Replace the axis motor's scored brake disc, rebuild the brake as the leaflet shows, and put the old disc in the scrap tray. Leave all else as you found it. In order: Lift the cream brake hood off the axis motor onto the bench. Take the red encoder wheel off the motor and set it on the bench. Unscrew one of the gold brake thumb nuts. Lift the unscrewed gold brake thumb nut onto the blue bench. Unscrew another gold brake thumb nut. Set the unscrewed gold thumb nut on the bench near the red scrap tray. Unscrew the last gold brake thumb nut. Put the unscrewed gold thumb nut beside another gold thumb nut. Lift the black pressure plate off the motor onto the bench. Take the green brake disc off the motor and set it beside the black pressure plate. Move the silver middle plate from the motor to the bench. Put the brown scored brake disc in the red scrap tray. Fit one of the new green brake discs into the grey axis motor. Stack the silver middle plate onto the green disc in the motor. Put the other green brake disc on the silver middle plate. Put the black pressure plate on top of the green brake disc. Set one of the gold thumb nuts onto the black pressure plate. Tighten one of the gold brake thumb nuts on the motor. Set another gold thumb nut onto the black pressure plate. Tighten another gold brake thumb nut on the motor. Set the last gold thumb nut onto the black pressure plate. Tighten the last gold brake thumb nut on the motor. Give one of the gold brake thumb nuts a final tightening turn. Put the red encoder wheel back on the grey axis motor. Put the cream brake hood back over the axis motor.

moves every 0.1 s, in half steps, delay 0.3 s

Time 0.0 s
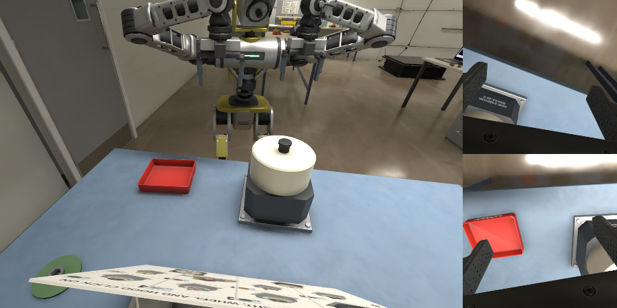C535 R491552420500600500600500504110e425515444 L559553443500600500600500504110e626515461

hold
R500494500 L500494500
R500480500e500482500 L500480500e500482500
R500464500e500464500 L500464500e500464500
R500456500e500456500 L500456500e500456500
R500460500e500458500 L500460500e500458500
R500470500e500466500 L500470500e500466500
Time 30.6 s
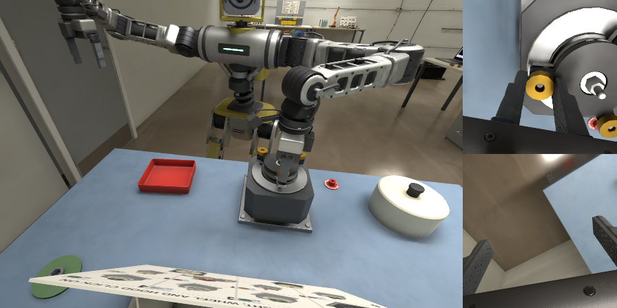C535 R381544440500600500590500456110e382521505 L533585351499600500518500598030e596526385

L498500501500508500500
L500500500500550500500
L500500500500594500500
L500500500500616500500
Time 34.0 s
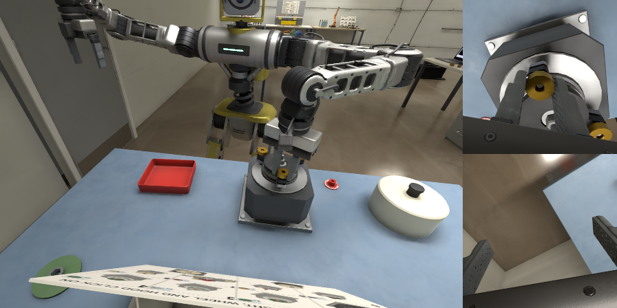C535 R381544440500600500590500456110e382521505 L533585351499600501420499560029e596528385

L502498499500382500500
L502498499502380499500
L502498499502380499500
L502498499502380499500e500496500
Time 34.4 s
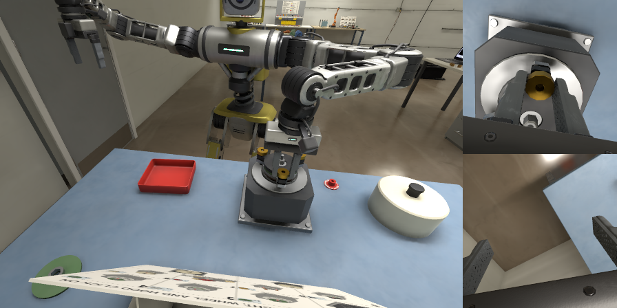C535 R381544440500600500590500456110e382521505 L532585351499600500400499506029e596527385

L502498499502380499500
L502498499502380499500
L502498499502380499500e500496500
L502498499502380499500
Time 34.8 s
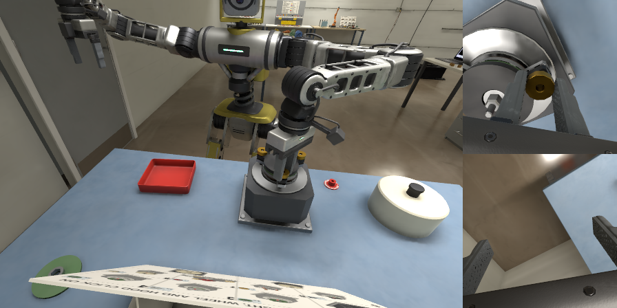C535 R381544440500600499590500456110e382521505 L532585351499600500433500426029e596527385

L503498501502382499500
L503498501502382499500e497492499
L503498501502380499500
L503498501503380501500
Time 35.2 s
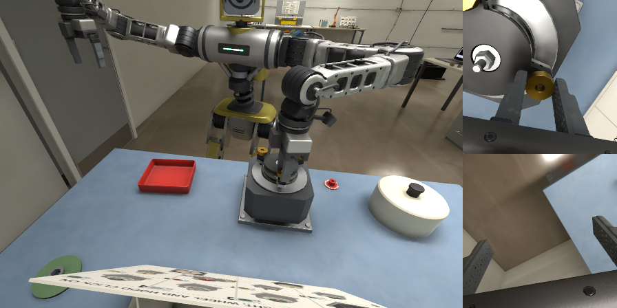C535 R381544440500600500590500456110e382520505 L532585351499600500516500401029e596527385

L503498501503380501500
L503498501503380501500e500498500
L503498501503380501500
L503498501501380502500
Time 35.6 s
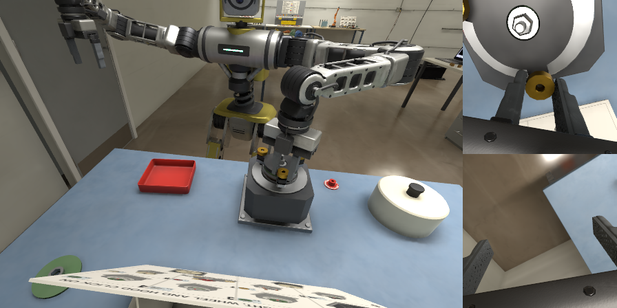C535 R381544440500600500590500456110e382521505 L532585351500600499581500442029e596526385

L502498499500380500500e501492502
L502498499500380500500
L502498499500380500500
L502498499502380499500
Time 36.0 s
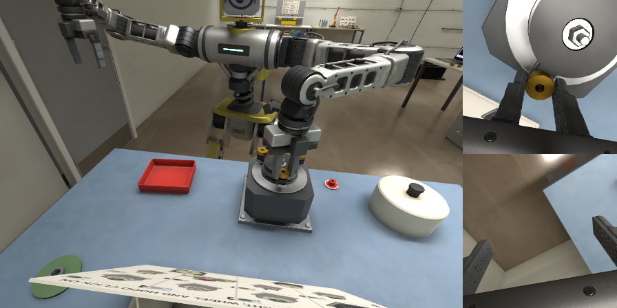C535 R381544439500600500590500456110e382521505 L533585351500600500593500538029e596526385

L502498499500388500515e500496500
L502498499500430500510
hold
L499502503
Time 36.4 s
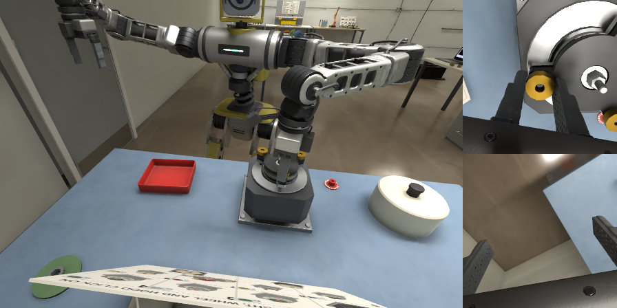C535 R381544440500600500590500456110e382521505 L533584351500600500528500596029e596526385

L498502501500508500500
L500500500500548500500
L500500500500590500500
L500500500500608500500e500500500
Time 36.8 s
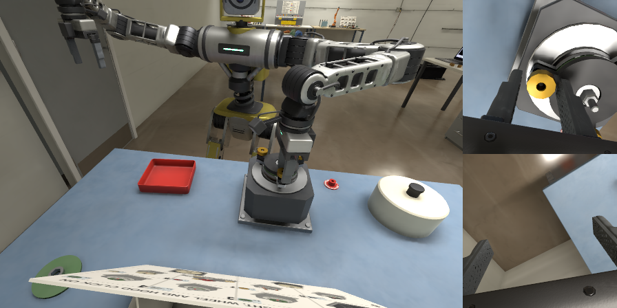C535 R381544439500600500590500456110e382521505 L533584351500600500498500600039e596525385

L500500500500612500500
L500500500500614500500
L500500500500614500500e500500500
L500500500500614500500
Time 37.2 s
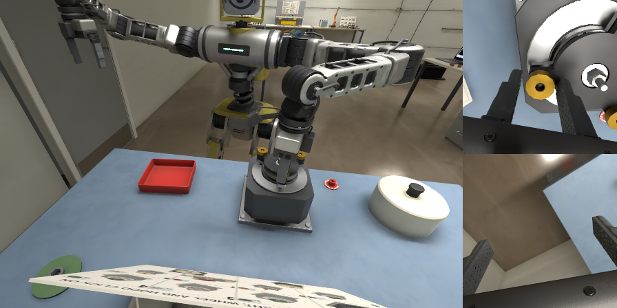C535 R381544440500600500590500456110e382521505 L533584351500600500550500586039e596526385

L500500500500612500500
L501500502500612500500e500502500
L500500500498614501500
L500500500498614501500
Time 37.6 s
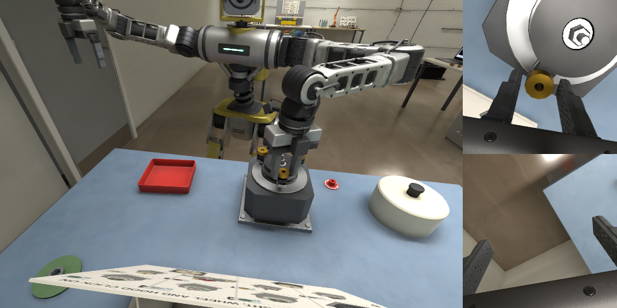C535 R381544440500600500590500456110e382521505 L533584351500600500596500529039e596526385

L500500500500612500500e500500500
L500500500499612498500
L500500500499614498500
L500500500500614500500e500500500
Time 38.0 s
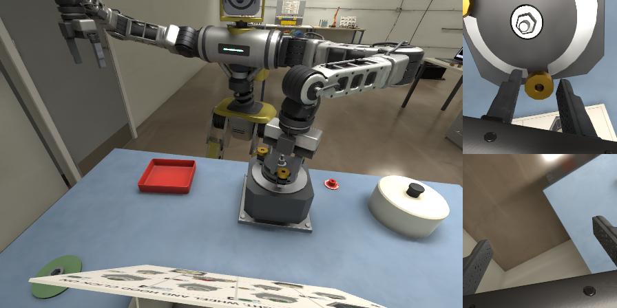C535 R381544440500600500590500456110e382521505 L533584351499600500579501438039e597527385

L500500500500614500500
L500500500498612501500
L500500500498612501500e500500500
L500500500500614500500
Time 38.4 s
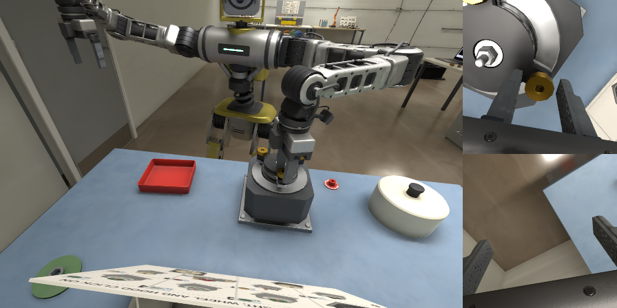C535 R381544440500600500590500456110e382521505 L533584351500600500506500400039e596527385

L500500500500614500500
L500500500500612500500e500500500
L500500500498604501481
L500500500498566501500
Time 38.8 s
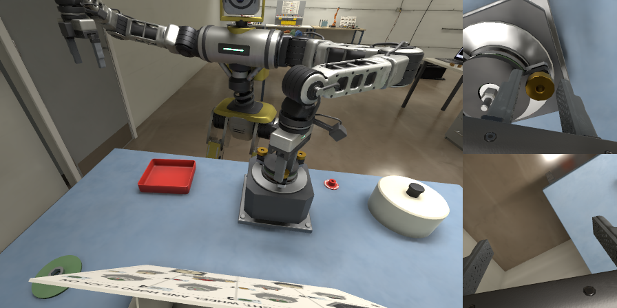C535 R381544440500600500590500456110e382520505 L533584351499600500437500423039e596527385

L500500500500524500500
hold
L502500499
hold
